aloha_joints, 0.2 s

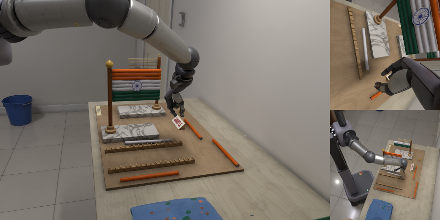R joints 139 74 9 78 133 54 76, 423 -474 923, 10 -35 -93, 22 92 -32, 11, tips 12 23 104, 13 56 105, 6 36 62, -9 34 55. Torso joints 837. Base. Camera -284 -854 1257, 79 49 -37, 54 -84 6
[2.428, 1.296, 0.157, 1.358, 2.322, 0.943, 1.332, 0.13, 0.012, 0.023, 0.104, 0.013, 0.056, 0.105, 0.006, 0.036, 0.062, -0.009, 0.034, 0.055, 0.837, 0.000, 0.000, 0.000]

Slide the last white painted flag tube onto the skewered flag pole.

[2.630, 1.374, -0.050, 1.501, 2.191, 0.732, 1.590, 0.13, 0.012, 0.023, 0.104, 0.013, 0.056, 0.105, 0.006, 0.036, 0.063, -0.009, 0.034, 0.055, 0.838, 0.000, 0.000, 0.000]
